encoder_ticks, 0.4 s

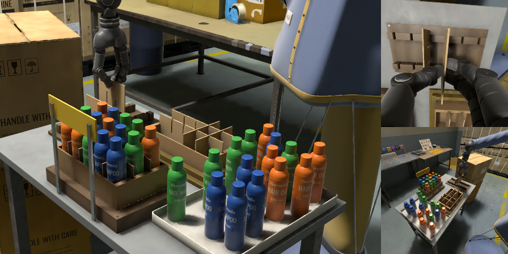R joints 116 11 -116 92 -69 24 -40, 789 52 162, 0 0 -100, -87 -50 0, 0, tips 0 -11 176, 15 10 178, -15 9 178. Torso joints 607. Base. Camera 917 1640 706, -22 -89 -40, -97 23 3
3364,2177,733,3097,1262,2323,1589,0,0,-11,176,15,10,178,-15,9,178,607,0,0,2048

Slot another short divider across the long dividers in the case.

3413,2156,754,3108,1245,2365,1511,0,0,1,170,15,2,174,-15,-1,174,607,0,0,2048
